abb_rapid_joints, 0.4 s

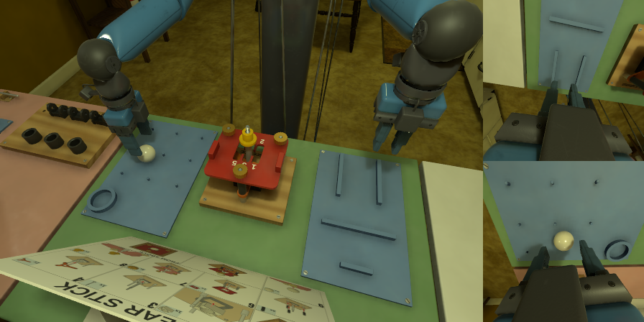R joints 13 -9 93 0 -84 -113, 364 -284 72, 0 0 -100, 99 16 0, 62. L joints 15 -18 115 0 -96 -15, 312 276 147, 0 0 -100, -1 -100 0, 24. Torso joints 830. Base. Camera 738 123 558, -59 -22 -77, -28 96 -6
T_ROB_R: MoveAbsJ [13.4,-9.0,93.2,-0.1,-84.2,-112.8], vmax, fine, tool0;
T_ROB_R: g_MoveTo 61.7;
T_ROB_L: MoveAbsJ [14.6,-18.4,114.6,0.0,-96.3,-15.1], vmax, fine, tool0;
T_ROB_L: g_MoveTo 23.7;
Set_torso [830.4];
Set_base [0.0,0.0,0.0];

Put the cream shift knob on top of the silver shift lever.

T_ROB_R: MoveAbsJ [13.8,-8.8,92.2,0.0,-83.4,-113.6], vmax, fine, tool0;
